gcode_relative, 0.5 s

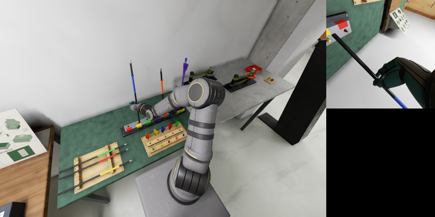R 568 48 245, 86 -30 -41, 32 95 -1, 5, tips 12 30 106, 18 48 104, 3 48 103. Base. Camera 10 125 824, 59 -28 -76, -43 -90 0

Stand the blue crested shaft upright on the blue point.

G91 G1 X0.6 Y-86.8 Z-16.8 A-4.7 B-14.1 C14.8 S0.0
